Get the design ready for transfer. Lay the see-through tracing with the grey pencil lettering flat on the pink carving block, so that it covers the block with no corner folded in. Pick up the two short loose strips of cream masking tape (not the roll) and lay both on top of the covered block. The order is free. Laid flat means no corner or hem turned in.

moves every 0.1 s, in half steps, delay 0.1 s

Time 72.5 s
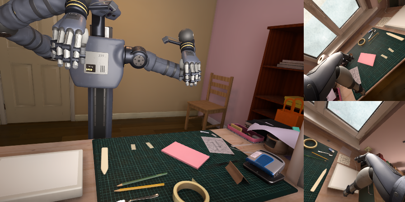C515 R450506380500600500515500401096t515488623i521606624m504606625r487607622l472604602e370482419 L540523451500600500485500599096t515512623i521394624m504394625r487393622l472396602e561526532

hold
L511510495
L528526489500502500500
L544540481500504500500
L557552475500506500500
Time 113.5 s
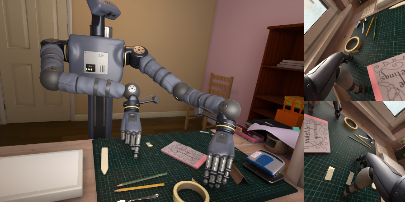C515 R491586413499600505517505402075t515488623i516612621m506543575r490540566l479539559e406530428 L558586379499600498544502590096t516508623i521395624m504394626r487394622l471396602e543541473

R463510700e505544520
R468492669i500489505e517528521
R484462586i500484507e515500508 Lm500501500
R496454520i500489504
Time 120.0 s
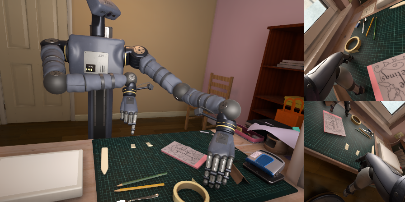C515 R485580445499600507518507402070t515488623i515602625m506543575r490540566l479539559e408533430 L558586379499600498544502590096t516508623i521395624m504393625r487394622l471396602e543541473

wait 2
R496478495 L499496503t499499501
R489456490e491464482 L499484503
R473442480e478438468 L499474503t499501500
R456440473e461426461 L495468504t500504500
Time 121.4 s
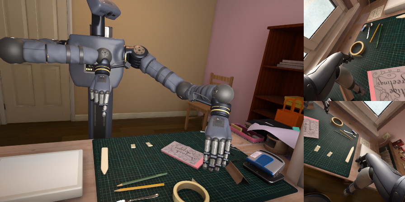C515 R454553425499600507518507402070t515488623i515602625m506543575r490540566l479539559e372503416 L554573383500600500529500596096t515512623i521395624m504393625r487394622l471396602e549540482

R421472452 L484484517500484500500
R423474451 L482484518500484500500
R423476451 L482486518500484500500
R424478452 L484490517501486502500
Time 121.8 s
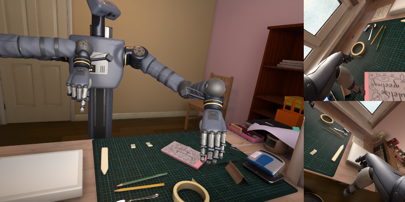C515 R437547414499600507518507402070t515488623i515602625m506543575r490540566l479539559e351501419 L550569387500600500516500599096t515512623i521395624m504393625r487394622l471396602e552540488

R430480456 L490494511503490501500
R441484462
R466492476 L500500500500500500500
hold
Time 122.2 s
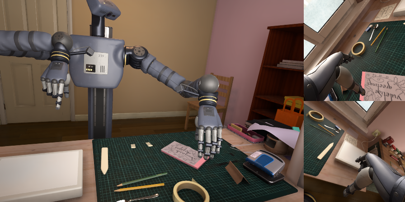C515 R423543405499600507518507402070t515488623i515602625m506543575r490540566l479539559e337500423 L548568389500600501510499599096t515512623i521395624m504393625r487394622l471396602e553540489

hold
R501500502 L500500500
hold
hold
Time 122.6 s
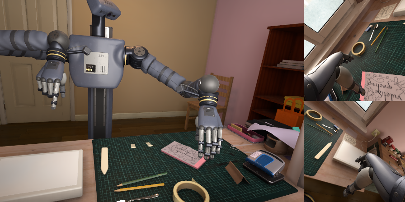C515 R422543404499600507518507402070t515488623i515602625m506543575r490540566l479539559e337500423 L548568389500600501510499599096t515512623i521395624m504393625r487394622l471396602e553540489

hold
R499500503
hold
hold
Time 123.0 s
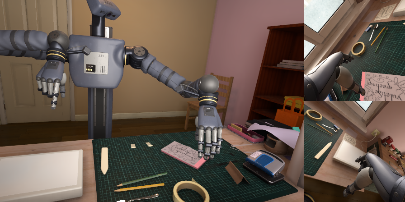C515 R422543405499600507518507402070t515488623i515602625m506543575r490540566l479539559e337500423 L548568389500600501511499599096t515512623i521395624m504393625r487394622l471396602e553540489

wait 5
Li499500500m500508500r500502500
Li497500500m500535493r500525500l501509504
Li495500499m501556471r501555483l504539505
Lm502548456r502557458l507561485
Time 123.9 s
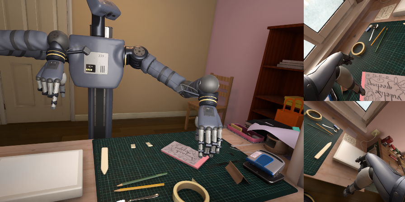C515 R422543405499600507518507402070t515488623i515602625m506543575r490540566l479539559e337500423 L548568389500600501511499599084t515512623i518395624m505432615r487425620l473412608e553540489

Lm501524463r503535451l506550459
Lm501506482r501511467l502524458
Lm501502493l500502476
Lm500501495r500500497l501500493
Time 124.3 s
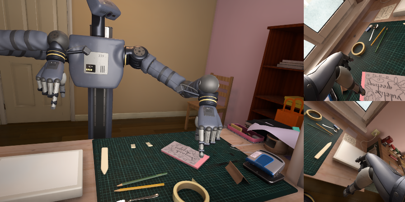C515 R422543405499600507518507402070t515488623i515602625m506543575r490540566l479539559e337500423 L548568389500600501511499599070t515512623i516399625m506456578r490461570l478462564e553540489

Lm500500496r501500498l501500497
Lr500499497
Lr500499497l500499497
L496498502t500492501i499502500
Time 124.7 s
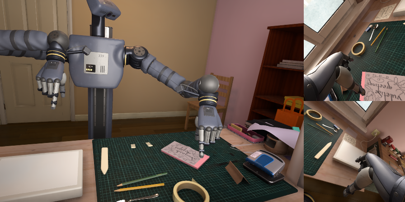C515 R422543405499600507518507402070t515488623i515602625m506543575r490540566l479539559e337500423 L548568389500600501511499599070t515512623i516399625m506456575r490460567l479461561e553540489

L483498511500494500500t500484501i499511500r500500499
L468498522500486500500t500485498
L461500530500482500500t500488493i500507498
L460504533500480500500t501488485i500509487
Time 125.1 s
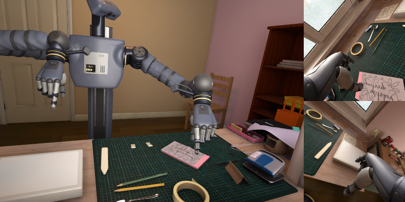C515 R422543405499600507518507402070t515488623i515602625m506543575r490540566l479539559e337500423 L543568393500600501502499600046t515494621i515410625m506456574r490460566l478461559e554540493

L459508531502480499500t501490485i501511482
L458510529503482501500t501489490i501509485
L459512531501482502500t501489496i502509494
L459512531500482500500t500493499i501510499
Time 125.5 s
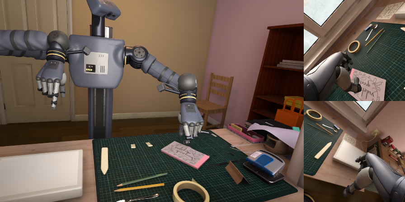C515 R422543405499600507518507402070t515488623i515602625m506543575r490540566l479539559e337500423 L534570400499600501487499599024t517479607i516425608m506456574r490460566l478461559e554542498

L459512531502480499500t500497500i500505500
L459512531502480499500i500504500
L459512531501482502500
L459514531501482502500t500498500
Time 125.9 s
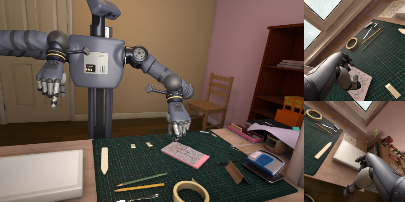C515 R422543405499600507518507402070t515488623i515602625m506543575r490540566l479539559e337500423 L525573407499600501473498596017t517476607i517432608m506456574r490460566l478461559e553545500

L458514529502482499500t500498499i500503499m500500499
L458516529502482499500i500501500m500501500
L460516528502482499500t501498499i501503499m500500499r500500499
L461516530503482501500t501500500i500499500m500500501r501500500
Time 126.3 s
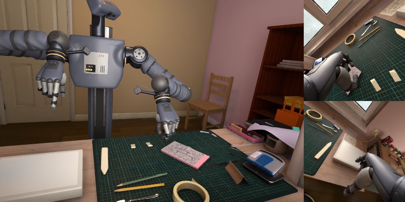C515 R422543405499600507518507402070t515488623i515602625m506543575r490540566l479539559e337500423 L516576413499600502459498591014t517474606i517434607m506457574r490460566l478461559e550550499

L463518529500488500500r500500501
L466520525500496500500r500500501
L479514517
hold
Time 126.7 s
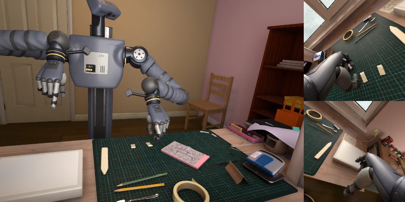C515 R422543405499600507518507402070t515488623i515602625m506543575r490540566l479539559e337500423 L509580418499600502454498589015t517474606i517432607m506457575r490460567l478461559e547554500

L498500501
hold
L500502500
L500518500
L500536500
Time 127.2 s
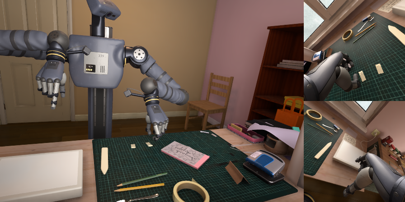C515 R422543405499600507518507402070t515488623i515602625m506543575r490540566l479539559e337500423 L509581418499600502455497589015t517474606i517432607m506457575r490460567l478461559e547554501

L500540500500498500500
L502536499
L500528500
L500518500
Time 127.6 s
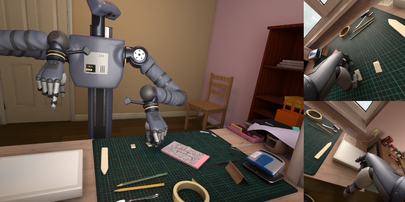C515 R422543405499600507518507402070t515488623i515602625m506543575r490540566l479539559e337500423 L509589418499600502454497589015t517474606i517432607m506457575r490460567l478461559e546556503

L500510500
hold
hold
Lt500497500i500502501
Lt500495500i500504501
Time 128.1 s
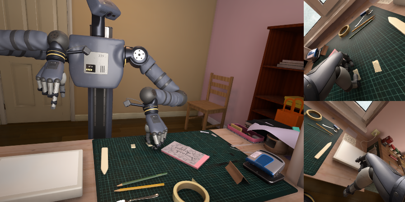C515 R422543405499600507518507402070t515488623i515602625m506543575r490540566l479539559e337500423 L509590418499600502454498589014t517474606i517433607m506457575r490460567l478461559e546557503

hold
Li500505500
Lt500498500i501505500
Li501505500
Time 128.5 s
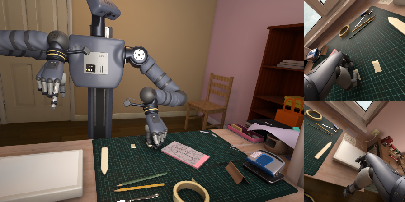C515 R422543405499600507518507402070t515488623i515602625m506543575r490540566l479539559e337500423 L509590418499600502454498589007t517469606i518437607m506457575r490460567l478461559e546557503

Lt500498500i500504500
Lt500497500i500504500
Lt500497500i500504501
Lt500497500i500504501
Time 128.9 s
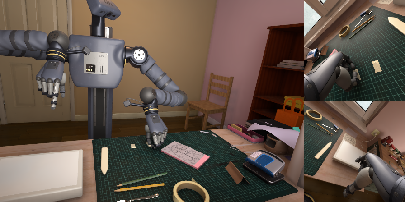C515 R422543405499600507518507402070t515488623i515602625m506543575r490540566l479539559e337500423 L509590418499600502454498589002t517466606i518442607m506457575r490460567l478461559e546557503

Lt500497500i500504501
Lt500497500i501505500
Lt500497500
Lt500497500i501504499
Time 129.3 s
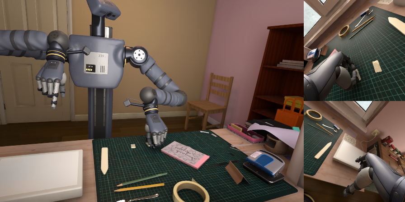C515 R422543405499600507518507402070t515488623i515602625m506543575r490540566l479539559e337500423 L509590418499600502454498589000t518463606i519447608m506457575r490460567l478461559e546557503

Lt500496500i500504499
Lt500495499i500504499
Lt500498498i500502499m500500499r500500499
Lt501495497i501504498m500500497r500500497l501500499
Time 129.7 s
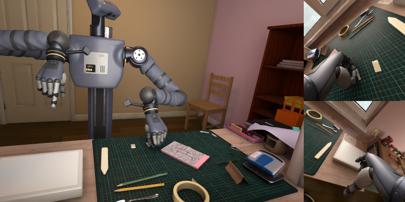C515 R422543405499600507518507402070t515488623i515602625m506543575r490540566l479539559e337500423 L509590419499600502454497589000t517461607i519450607m506457574r490460566l478461559e546557503

Lt501493496i501505497l501500497
Li501505497m500500497r500500497
Lm500500497r500500497l501500497
Lm500500497r500500497
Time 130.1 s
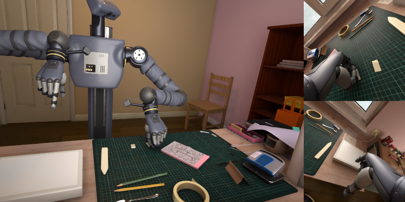C515 R422543405499600507518507402070t515488623i515602625m506543575r490540566l479539559e337500423 L509590418499600502454497589000t517461606i520451607m506457570r490460562l479461556e546557503

Lm500500497r500500497l500500498
Lm500500497r500500497l500500498
Lm500500497l500500498
L500500500m500500497r500499497l500499498
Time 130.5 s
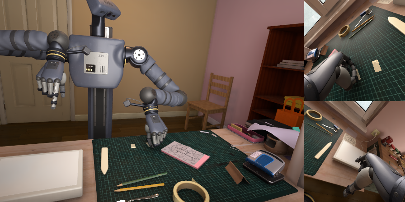C515 R422543405499600507518507402070t515488623i515602625m506543575r490540566l479539559e337500423 L509590418499600502454497589000t517461606i520451607m506456566r491460559l479461553e546557503

L500494500m500500497
L498486501m500499498l500499499
L499480503m500499498r499499499l500499499
L497478504m500499499l500499499
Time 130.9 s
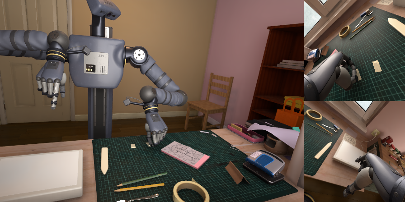C515 R422543405499600507518507402070t515488623i515602625m506543575r490540566l479539559e337500423 L509588419499600502454498589000t517460606i520450607m506456563r490459557l478459552e546556503

L497474504r500498499l500499499
L499470503r500498499
L499466503
L498468505e507486488
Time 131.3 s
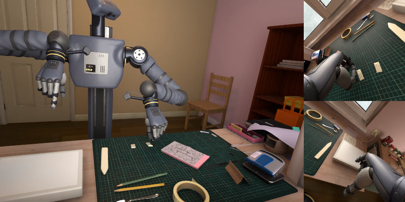C515 R422543405499600507518507402070t515488623i515602625m506543575r490540566l479539559e337500423 L508581419499600502454498589000t517460606i520450607m506455563r490457556l478458551e547555501

L497478504t501495498i501503498m500499499r500499499e505488493
Lt500498499i500500499m500500501r500500501
Lm500501503r500501502l501501502
Lt501499499m500501504r500502503l501501503
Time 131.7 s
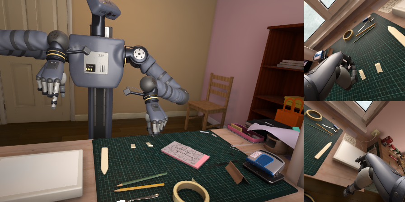C515 R422543405499600507518507402070t515488623i515602625m506543575r490540566l479539559e337500423 L508578420499600502454498589000t517460606i520449607m506455564r490457557l478459551e547553500

L500500500t501499499r500501503
Lm500500502l500501502
L500502500t500500499i501500500m500500502r500500502
L500510500t500505501i499493501m500500502r500501503l500500502
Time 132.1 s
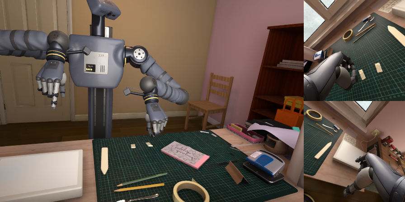C515 R422543405499600507518507402070t515488623i515602625m506543575r490540566l479539559e337500423 L508579420499600502454497589000t517461606i520449607m506456567r490458560l478460554e547553500

L501516497t500511501i498485501m500500506r500502504l500500503
L501518497t500513501i497484500m500500506r500502504l500500503
L500518500t500510501m500500505
L500518500t500505500r500500502l500500502
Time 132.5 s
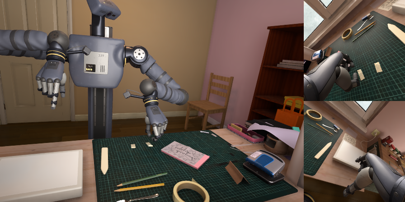C515 R422543405499600507518507402070t515488623i515602625m506543575r490540566l479539559e337500423 L508583420499600502454497589015t517474607i517432607m506456574r490461564l478460558e547554501

L501518497t500501499i500499500
L502518499t500500499r500499501l501501502
L500518500500502500500
L500518500
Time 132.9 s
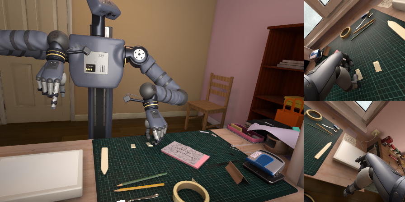C515 R422543405499600507518507402070t515488623i515602625m506543575r490540566l479539559e337500423 L508587419499600502454497589017t517475606i517431607m506456574r490460566l479461560e546555503

L502518499
L499516498
L500512500
L500506500
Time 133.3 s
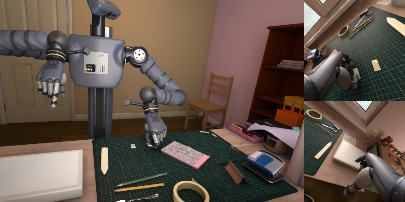C515 R422543405499600507518507402070t515488623i515602625m506543575r490540566l479539559e337500423 L508590419499600502455497589016t517475606i517431607m506456574r490460566l479461560e546556504

hold
hold
Lt500495501i500504501
hold
Lt500496500i500504501
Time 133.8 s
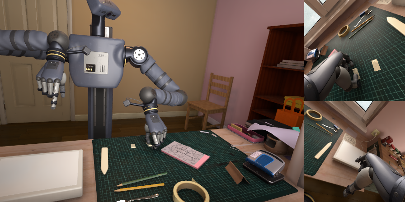C515 R422543405499600507518507402070t515488623i515602625m506543575r490540566l479539559e337500423 L508590419499600502454498589012t517471607i517434608m506456574r490460566l479461560e546556504

Li500505500
Lt500499499
Lt500498500i500505500
Lt500497500i500505500
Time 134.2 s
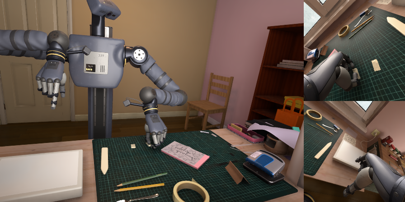C515 R422543405499600507518507402070t515488623i515602625m506543575r490540566l479539559e337500423 L508590419499600502454498589007t517469606i518439607m506456574r490460566l479461560e546556504

Lt500497500
Lt500497500i500505500
Lt500497500
Lt500497500i500505500
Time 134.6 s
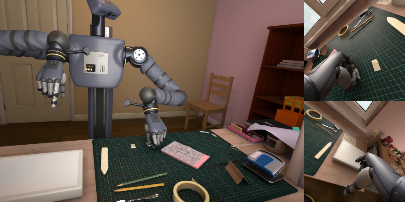C515 R422543405499600507518507402070t515488623i515602625m506543575r490540566l479539559e337500423 L508590419499600502454498589000t517465606i519444608m506456574r490460566l479461560e546556504

Lt500497500i500504500
Lt500497500i500504500
Lt500497500i500504500
Lt500496500i500504500
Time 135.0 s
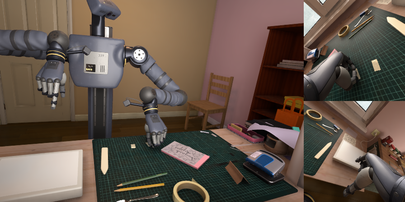C515 R422543405499600507518507402070t515488623i515602625m506543575r490540566l479539559e337500423 L508590419499600502454497589000t517462607i519448608m506456574r490460566l479461560e546556504

Lt500495500i501504499
hold
Lt500495499
Lt500495499
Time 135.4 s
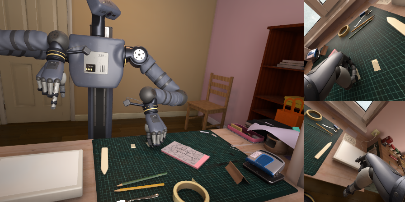C515 R422543405499600507518507402070t515488623i515602625m506543575r490540566l479539559e337500423 L508590419499600502455497589000t517459608i520449608m506456574r490460566l479461560e546556504

Lt500495499
Lt500494499
L500500500
L501492502t501495496i500505497m500500499r500500499l500500499
L499484503t502490493i501510493m500500497r500500497l500500497
L498478505t503486490i503514490
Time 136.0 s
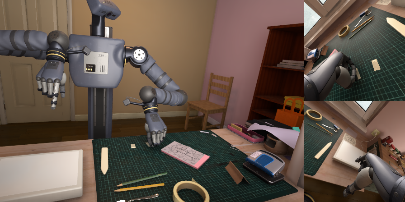C515 R422543405499600507518507402070t515488623i515602625m506543575r490540566l479539559e337500423 L508588419499600502455497589000t516458607i519448608m506456573r490460565l479461559e546556503

L496476506m500500497r500500497l501500497
L496472506i502513491m500500497r500500497l501499497
L498470505m500500497r500500497
L498470505t503491495i502508495m500500497r500500497l500500498
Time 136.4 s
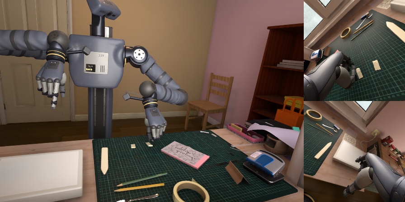C515 R422543405499600507518507402070t515488623i515602625m506543575r490540566l479539559e337500423 L508582421499600502454498589000t516458607i519449608m507456569r491460561l479460555e547554502

R500500500 L496476506m500500497r499499498l500500498
Lt502493496i501506496m500500497r499499497l500500498
Lt502497498i501502498m500500497l500499498
Lt502499498i501501499r500498499l500499499
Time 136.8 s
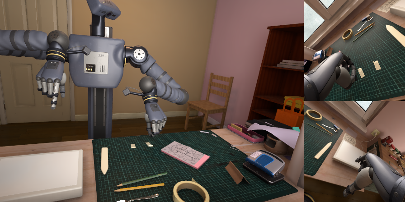C515 R422543405499600507518507402070t515488623i515602625m506543575r490540566l479539559e337500423 L507579422499600502454497589000t516458607i519448608m507456565r490459558l479460552e547554501

Lm500500501r500499502l500500502
Lt501498498m500500503
L501502497t500499499i500501499
L504510494t500504500i499495500m500500504r500501503l500500502
